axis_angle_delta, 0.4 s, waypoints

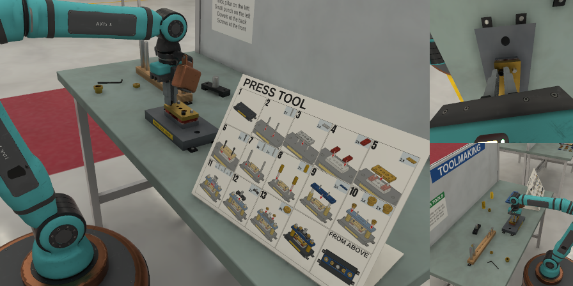R 413 -157 957, 0 0 -100, 97 -26 0, 12. Base. Camera -460 -871 1418, 74 47 -48, 54 -84 3

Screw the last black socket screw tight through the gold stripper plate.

position: 0.0 0.0 0.0; rotation: 0.00 0.00 -1.00 59.7; gripper: 0.0
base: 0.0 0.0 0.0
